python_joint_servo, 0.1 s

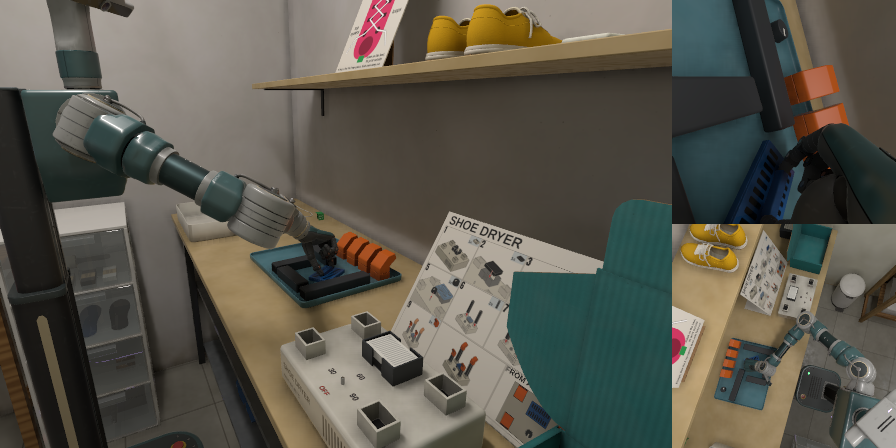R joints 58 36 -88 99 17 -63 43, 573 -75 35, 22 -35 -91, 86 51 1, 27, tips 15 18 124, 17 76 125, 7 44 72, -10 40 64, -21 39 58. Torso joints 750. Base. Camera 93 -1032 497, 45 84 -30, 88 -48 -1
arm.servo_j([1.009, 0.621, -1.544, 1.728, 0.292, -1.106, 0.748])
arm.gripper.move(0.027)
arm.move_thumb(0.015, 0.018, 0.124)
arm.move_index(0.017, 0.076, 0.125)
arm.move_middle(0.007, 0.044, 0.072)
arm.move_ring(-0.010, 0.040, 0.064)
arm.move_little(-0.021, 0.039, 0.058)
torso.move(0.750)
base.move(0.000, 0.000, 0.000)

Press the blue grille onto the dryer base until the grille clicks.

arm.servo_j([1.030, 0.625, -1.544, 1.744, 0.319, -1.122, 0.739])
arm.gripper.move(0.010)
arm.move_thumb(0.021, 0.070, 0.100)
arm.move_index(0.023, 0.026, 0.100)
arm.move_middle(0.007, 0.044, 0.069)
arm.move_ring(-0.010, 0.040, 0.061)
arm.move_little(-0.020, 0.040, 0.056)
